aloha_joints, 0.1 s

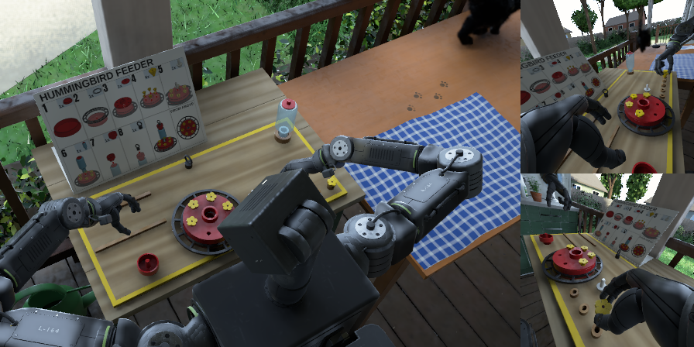R joints 76 85 -105 110 122 -32 -23, 405 -292 94, -23 39 -89, 87 49 -1, 21, tips 12 22 104, 20 55 105, 6 56 105, -8 35 48, -18 34 44. L joints 97 58 -113 108 120 -33 -1, 470 127 173, -32 -38 -87, -77 64 0, 50, tips 13 -8 104, 20 -71 105, 5 -70 105, -8 -34 55, -18 -33 50. Torso joints 761. Base. Camera -196 277 1281, 47 -36 -81, -51 -85 8
[1.688, 1.015, -1.979, 1.886, 2.102, -0.569, -0.026, 0.62, 0.013, -0.008, 0.104, 0.020, -0.071, 0.105, 0.005, -0.070, 0.105, -0.008, -0.034, 0.055, -0.018, -0.033, 0.050, 1.332, 1.484, -1.829, 1.923, 2.136, -0.564, -0.408, 0.26, 0.012, 0.022, 0.104, 0.020, 0.055, 0.105, 0.006, 0.056, 0.105, -0.008, 0.035, 0.048, -0.018, 0.034, 0.044, 0.761, 0.000, 0.000, 0.000]

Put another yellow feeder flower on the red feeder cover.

[1.692, 1.016, -1.979, 1.888, 2.102, -0.571, -0.023, 0.62, 0.013, -0.008, 0.104, 0.020, -0.071, 0.105, 0.005, -0.071, 0.105, -0.008, -0.034, 0.055, -0.018, -0.033, 0.050, 1.479, 1.362, -1.976, 2.058, 1.851, -0.448, -0.027, 0.07, 0.013, 0.034, 0.101, 0.020, 0.051, 0.104, 0.005, 0.049, 0.103, -0.009, 0.036, 0.047, -0.017, 0.034, 0.044, 0.759, 0.000, 0.000, 0.000]
